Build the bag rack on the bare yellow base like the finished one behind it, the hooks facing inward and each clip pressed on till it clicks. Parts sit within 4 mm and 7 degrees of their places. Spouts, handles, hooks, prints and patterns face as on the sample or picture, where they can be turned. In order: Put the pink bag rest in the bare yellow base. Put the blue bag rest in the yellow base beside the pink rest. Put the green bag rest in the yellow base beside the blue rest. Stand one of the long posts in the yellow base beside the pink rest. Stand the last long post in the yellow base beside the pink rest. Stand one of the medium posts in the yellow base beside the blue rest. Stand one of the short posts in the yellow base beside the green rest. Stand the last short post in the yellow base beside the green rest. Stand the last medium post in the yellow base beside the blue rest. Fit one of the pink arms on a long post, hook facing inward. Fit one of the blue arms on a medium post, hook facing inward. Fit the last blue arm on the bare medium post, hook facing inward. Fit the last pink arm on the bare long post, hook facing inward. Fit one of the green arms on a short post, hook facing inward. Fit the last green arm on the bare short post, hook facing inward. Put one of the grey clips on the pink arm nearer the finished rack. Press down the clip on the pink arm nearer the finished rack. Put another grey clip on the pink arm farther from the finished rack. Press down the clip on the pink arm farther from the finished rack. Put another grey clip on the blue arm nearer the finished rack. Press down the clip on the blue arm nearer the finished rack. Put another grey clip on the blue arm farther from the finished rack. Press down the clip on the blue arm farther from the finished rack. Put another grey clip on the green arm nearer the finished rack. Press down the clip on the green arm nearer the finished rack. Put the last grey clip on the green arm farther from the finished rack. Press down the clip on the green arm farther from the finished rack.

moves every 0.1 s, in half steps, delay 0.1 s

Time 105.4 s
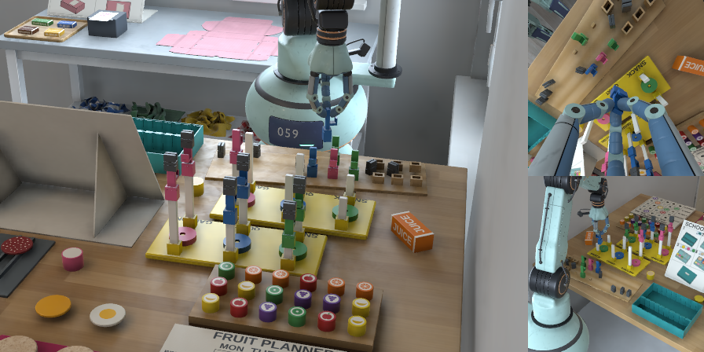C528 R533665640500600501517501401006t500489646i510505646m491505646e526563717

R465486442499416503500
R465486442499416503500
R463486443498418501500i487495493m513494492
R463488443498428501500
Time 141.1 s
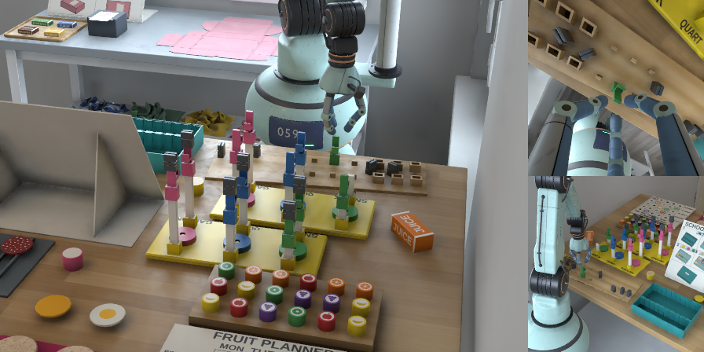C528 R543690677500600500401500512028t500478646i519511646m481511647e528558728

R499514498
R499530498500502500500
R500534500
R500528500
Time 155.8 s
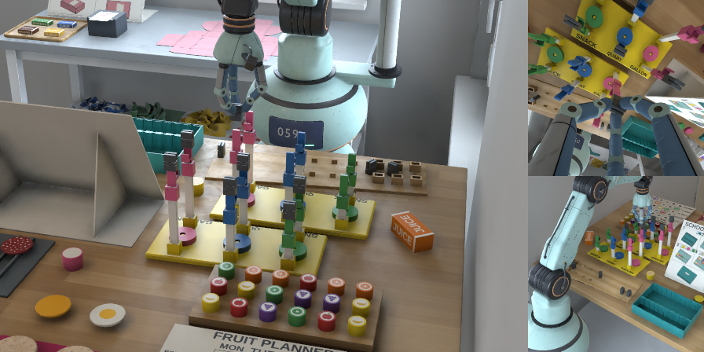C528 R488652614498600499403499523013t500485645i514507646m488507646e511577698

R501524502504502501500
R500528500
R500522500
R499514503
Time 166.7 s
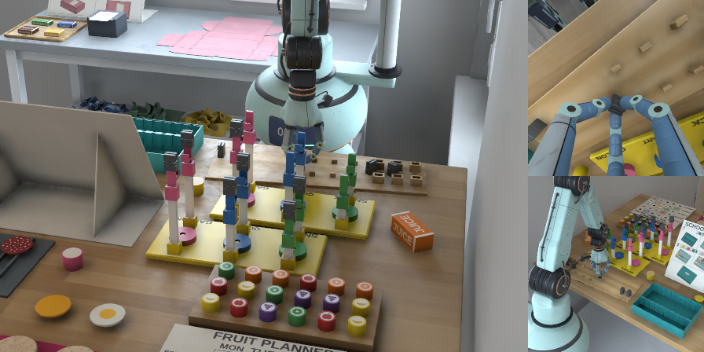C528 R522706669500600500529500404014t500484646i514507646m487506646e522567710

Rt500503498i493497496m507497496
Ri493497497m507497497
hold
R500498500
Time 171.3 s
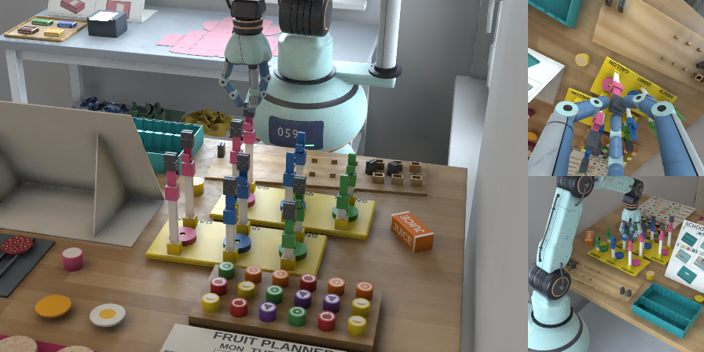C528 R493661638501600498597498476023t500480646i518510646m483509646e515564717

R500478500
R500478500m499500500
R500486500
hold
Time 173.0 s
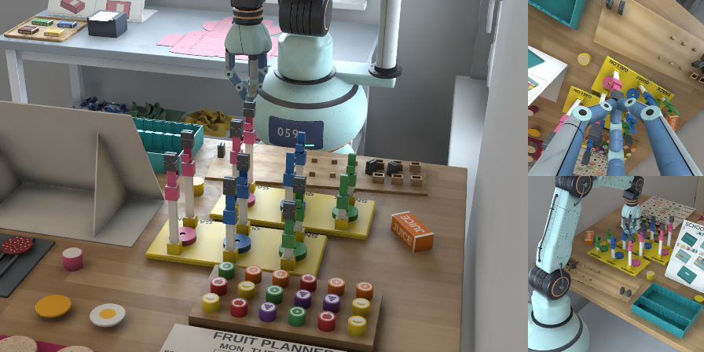C528 R493656638501600498597498476000t500493648i507505648m493504648e515563718

Ri494496497
Rt500506497i493496497m507495496
hold
R502500499
hold
Ri494496496
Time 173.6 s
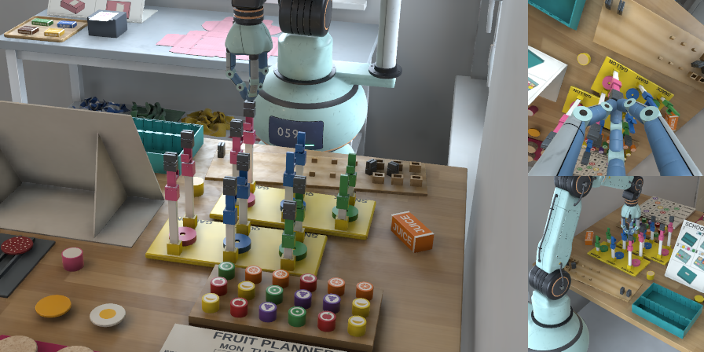C528 R493656638501600498597498476000t500494648i507504648m494504648e515563718

Rt500505497m506496496
hold
Rm507496496
hold
R500504500
R500506500
R500508500i494497497
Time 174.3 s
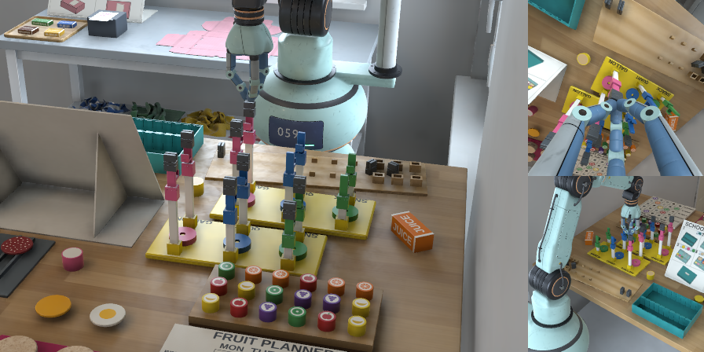C528 R494656638501600498597498476000t500494647i507504647m494504648e515563718

R500512500m506497497
R500516500t500504498
R501522502t500508496i490494494m511494494
R498530501t500512493i485491490m516491490
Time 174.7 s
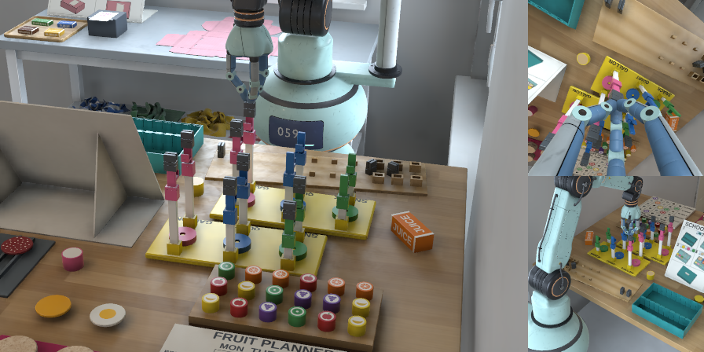C528 R494657639501600498597498476000t500494647i506504647m494504647e515563718

R498534501
R500532500
Rt500513494m516490490
R499522498
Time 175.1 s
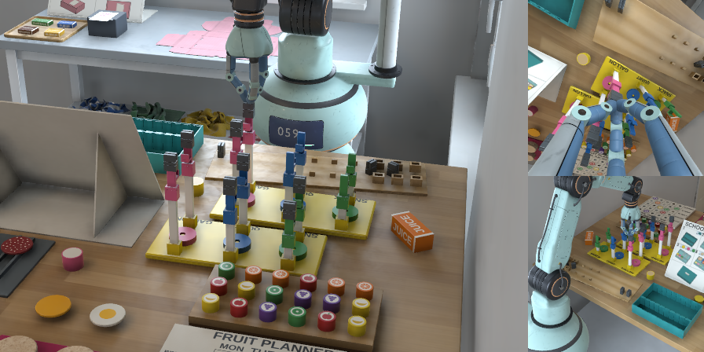C528 R493658639501600497597498476000t500494646i506504646m495504646e515563718

R500512500
R500500500
R502490499
R499486498
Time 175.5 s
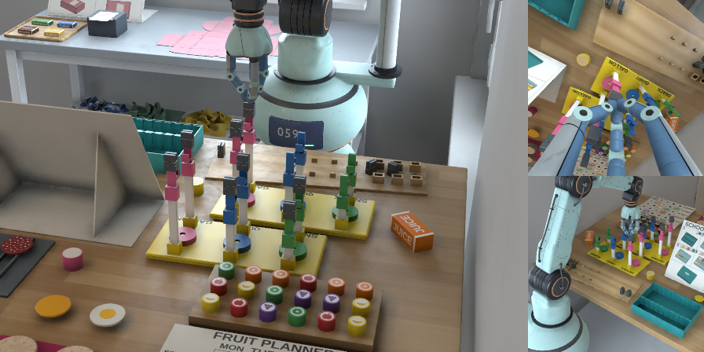C528 R493657639501600498597498476000t500495647i506504647m495504647e515563718

R500486500
hold
hold
hold
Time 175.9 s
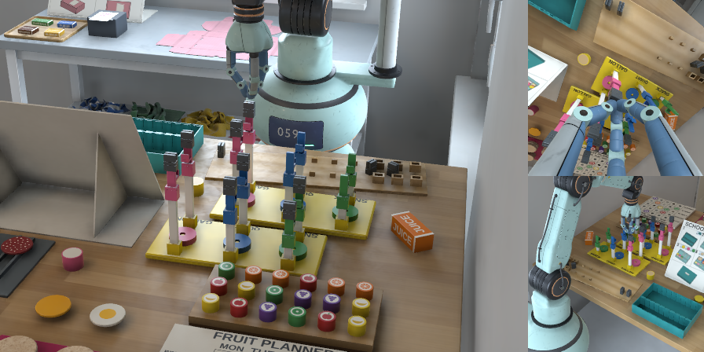C528 R493655639501600498597498476000t500495647i506504647m495504647e515563719

R511490502500502500500t500510494i487492492m513491491
R526482508500504500500t500499497i497498496m503497495
R553498518500508500500t500488499i509504499m491504499
R576522525502514499500t500484500i513507500m487507500
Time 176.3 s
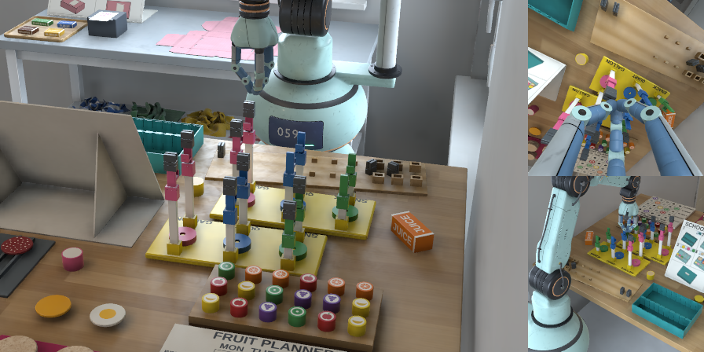C528 R497653640501600498596498473000t500493646i507504646m494504646e516562720

R589540526502518499500
R592548528500520500500t500493501
R589550526500520500500t500498500
R589550526502520499500
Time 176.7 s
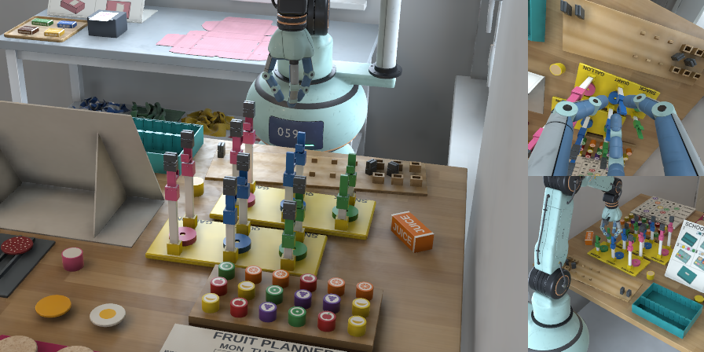C528 R519663646500600498591499459027t500478647i519511647m482511647e523560724

R592552528502520499500
R592552528500520500500
R592552528499520498500
R590552528501520497500
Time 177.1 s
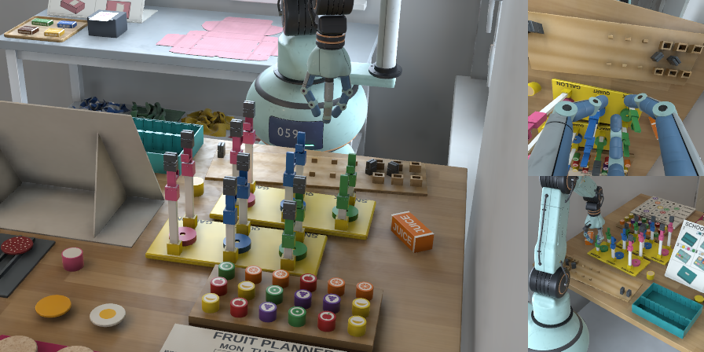C528 R537673652499600499585500447027t500478647i519511647m481511647e526560724

R590552528501520497500
R589550526502520499500
R590552528502518499500
R589554526499516498500
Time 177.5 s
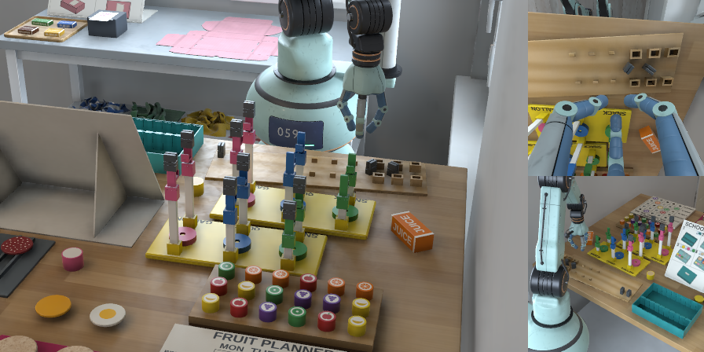C528 R557684658499600500576501435028t500478647i519511647m481511647e533562719

R578558524499512498500
R567560522501508497500
R542550513501504497500
R521536506
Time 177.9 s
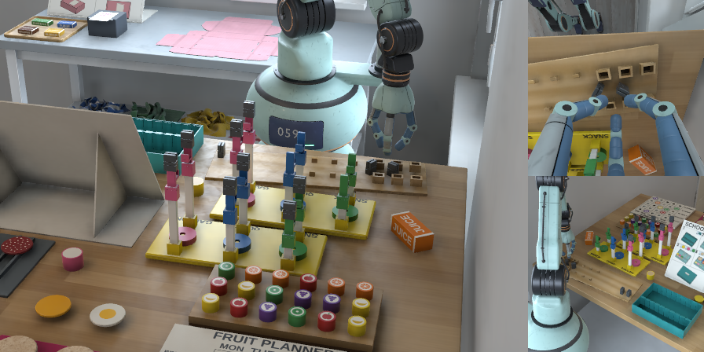C528 R573697663500600500570501429028t500478647i519511647m481511647e542567712

R507520502
hold
hold
hold
hold
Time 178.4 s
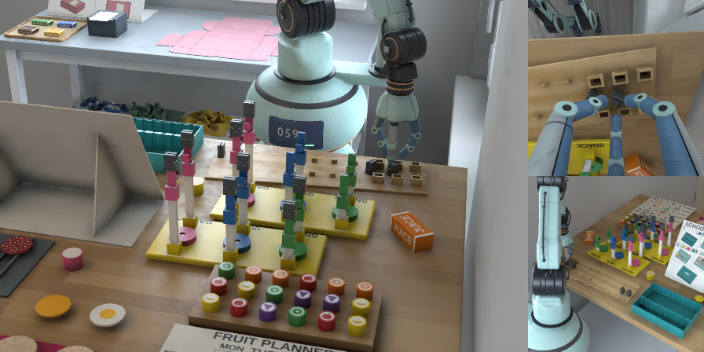C528 R574700664500600500570500429028t500478647i519511647m481511647e545570709

R500512500
R500526500
R500528500
R500524500
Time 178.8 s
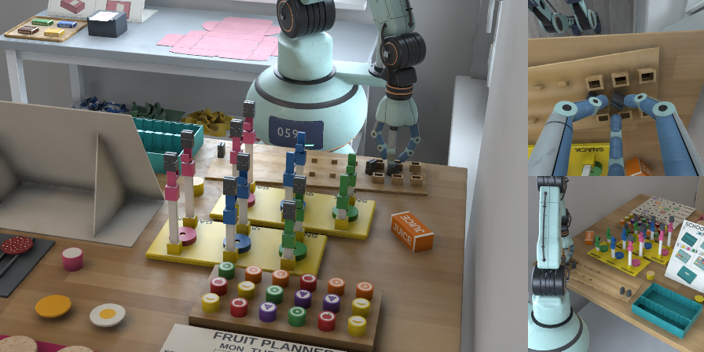C528 R574704664500600500570500429028t500478647i519511647m481511647e546571708

R500514500
hold
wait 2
Rt500505500i495497500m505497500
hold
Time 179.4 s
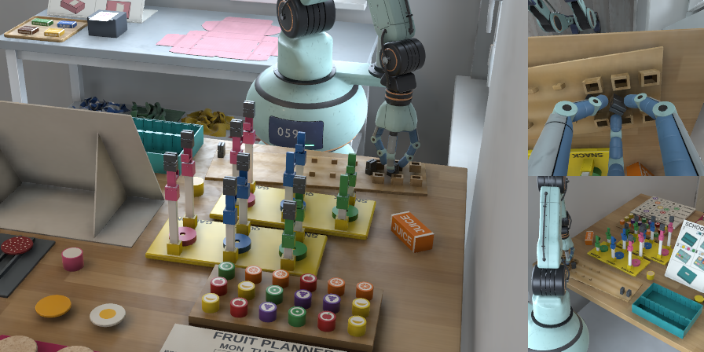C528 R574706664500600500570500429027t500478647i519511647m481511647e547572706

Rt500505500m505497500
Rt500501500i498499499m503498499
Rt500504498i494497497m507496496
Rt500508497i490494495m511494494
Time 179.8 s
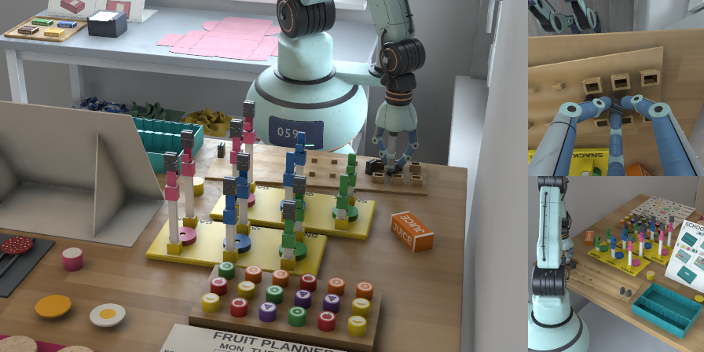C528 R574706664500600500570500429017t500483647i515508647m486508647e547572706

Rt500510496i488493494m513493493
Rt500508496i488494494
hold
Rm511494494
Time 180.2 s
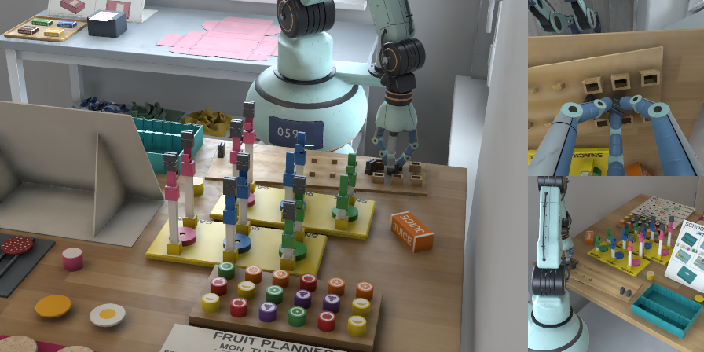C528 R574706664500600500570500429013t500486646i514507646m488507646e547572706

hold
hold
R497484499500498500500
R492466494
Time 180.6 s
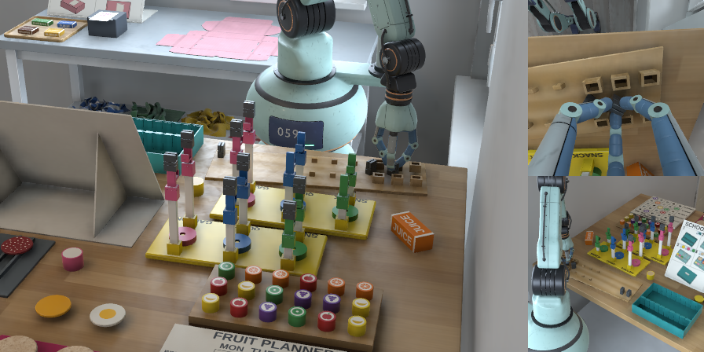C528 R574706664500600500570500429013t500486645i514507646m487507646e547572706

R475448477500494500500
R457438460500490500500
R441438446500486500500
R433444440500482500500
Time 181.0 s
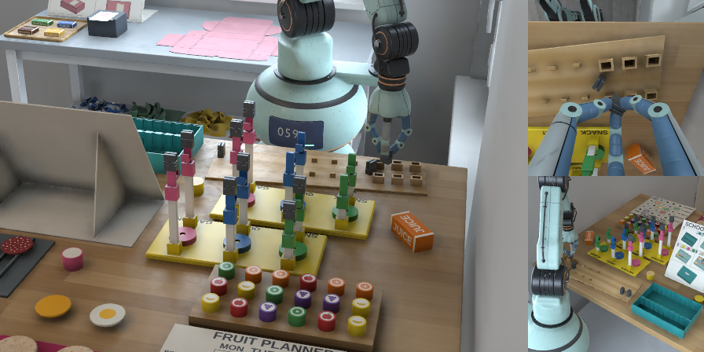C528 R566693656501600500576500434013t500486645i514507646m487507646e539568711

R432448437501480502500
R432450437501478502500
R429450435500478500500
R432450437500480500500
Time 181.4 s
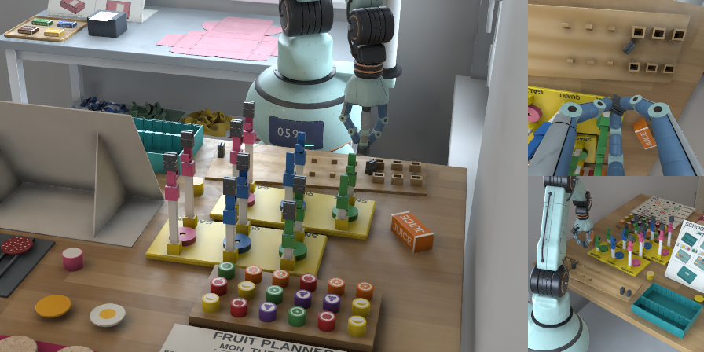C528 R553683644501600501584500446013t500486645i514507646m487507646e534567710

R432450437498480501500
R432452437499480503500
R429452435501480502500
R432452437500480500500
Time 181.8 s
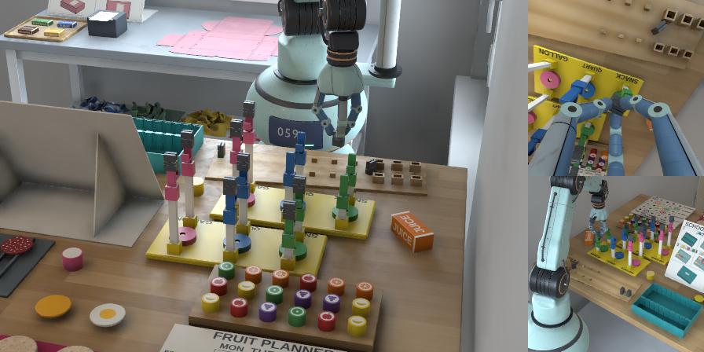C528 R537672630500600501591500459013t500486645i514507646m487507646e529569707

R432452437500480500500t500507497i487495494m512495494
R430454437498482501500
R432462439498486501500
R438474443501492502500
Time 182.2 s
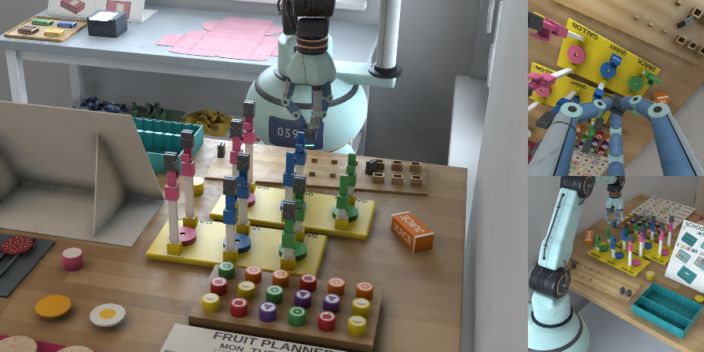C528 R522661616501600501596499473013t500486645i513507646m487507646e524574700

R456496458501496502500
R477514476
R490512491
R497504499498500501500
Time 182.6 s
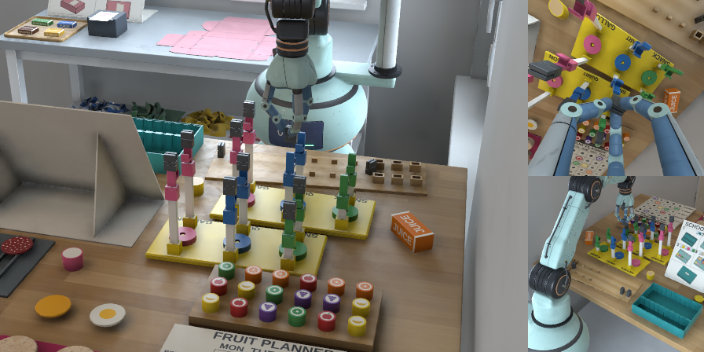C528 R514661608500600502597500476013t500486645i513507646m487507646e520581692

hold
hold
R501512502498500501500
R501524504
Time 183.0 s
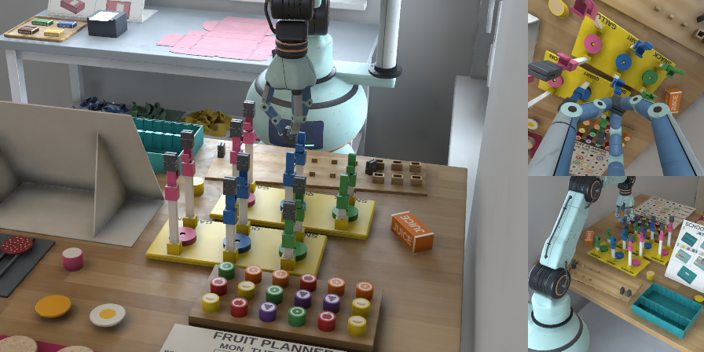C528 R514662608500600501597500476013t500486645i513507646m487507646e520581692

R501526504498498501500
R501520502
R500514500
R499512498
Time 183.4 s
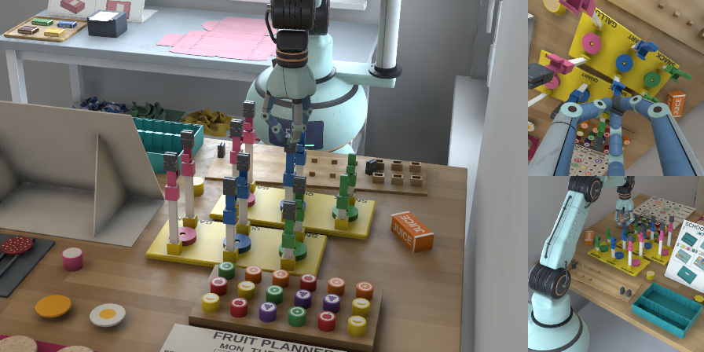C528 R514666608500600500597500477013t500486645i513507646m487507646e520581692

R500514500
R500516500
R500510500
hold
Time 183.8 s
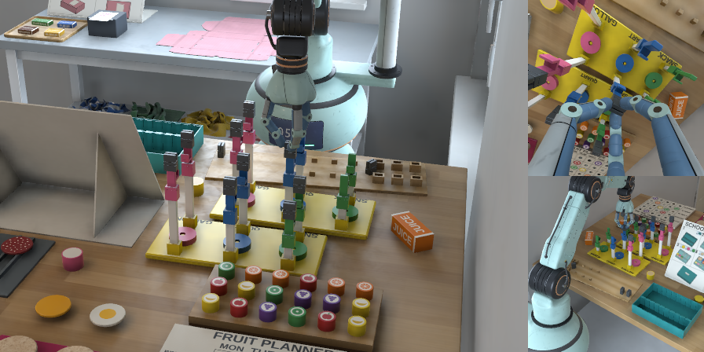C528 R514669608500600500597500477013t500486645i513507646m487507646e520582692

hold
Rt500505498i490496495m509497496
Rt500502500i497499499m503499499
R500500500t500499500i501501500m499501500
Rt500497500i503502500m497502500
Rt500496500
Rt500497500i502501500
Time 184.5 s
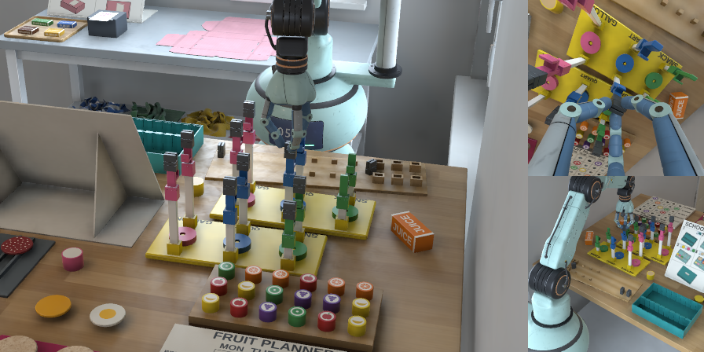C528 R514669608500600500597500477018t500484646i515509646m485508646e520582692

Rm498501500
Rt500499500i502501500m498501500
Rt500498500m498501500
Rt500498501
R500498500i501501501
R500492500m499501501
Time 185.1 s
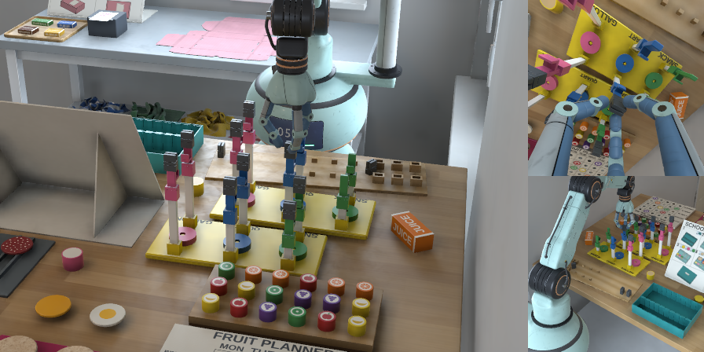C528 R514669608500600500597500477025t500480646i518510646m482510646e520582692

R500484500
R500478500
R500476500
R500484500
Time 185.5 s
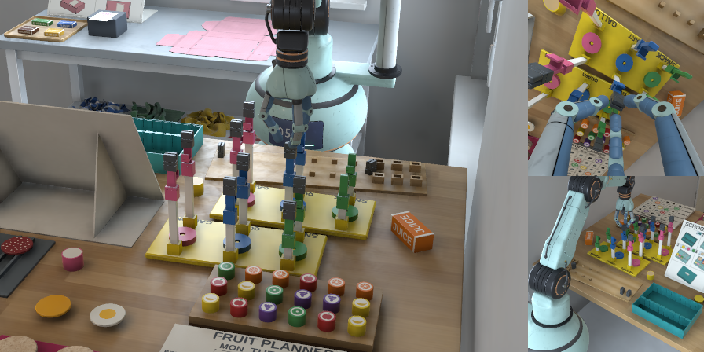C528 R514666608500600500597500477026t500479647i519511647m481511647e520581692

hold
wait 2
Rt500506500i495497500m505497500
R502500499
Rt500506500i495497500m506497500
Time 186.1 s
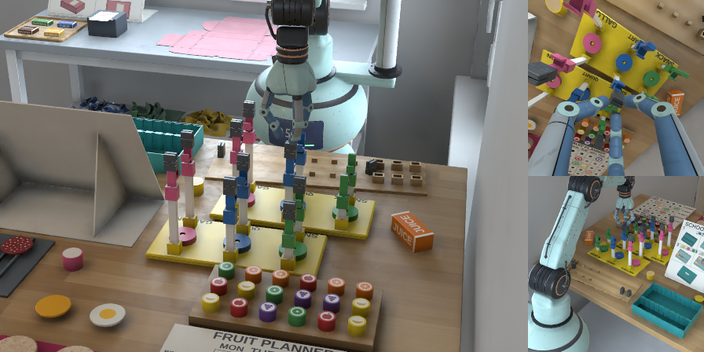C528 R514664608500600500597500477022t500482647i517510647m483510647e520581693

Rt500506499i495497499m506497499
Rt500505500i495497500m506497500
Rt500505500i495497500m505497500
Rt500504500i495497500m505497500
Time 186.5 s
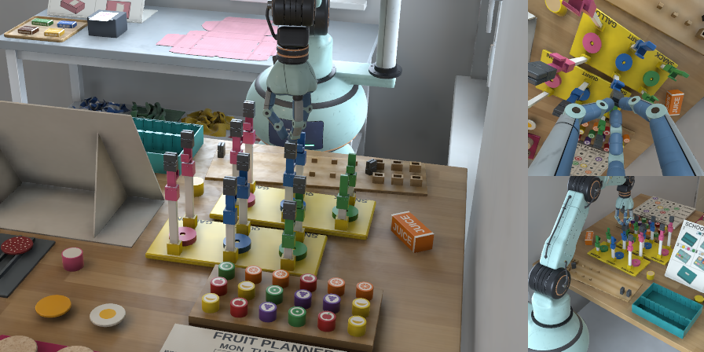C528 R514664608500600500597500477007t500489647i510506647m490506647e520581693

Rt500505500i495497500m505497500
Rt500505500i495497500m505497500
Rt500503499i496498498m504497498
Rt500505497i493496496m507496496
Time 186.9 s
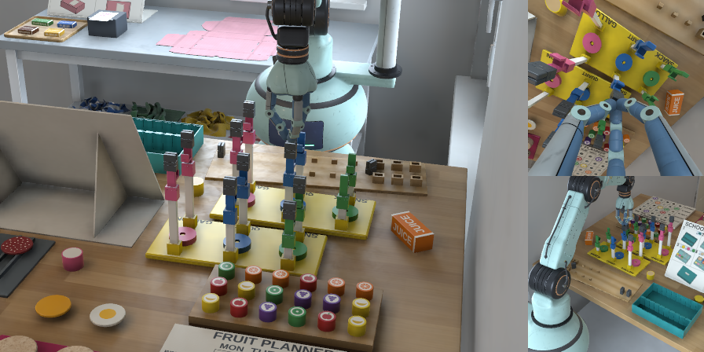C528 R514664608500600500597500477000t500492648i507504648m493504648e520581693

R502502499t500506497i493496496m507496496
hold
hold
R501500502t500505498
hold
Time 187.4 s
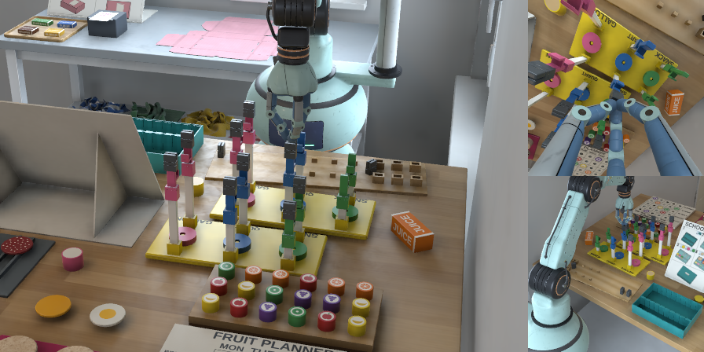C528 R514665608500600500597500477000t500493647i507504647m494504648e520581693

R502500499
hold
hold
hold
R500504500
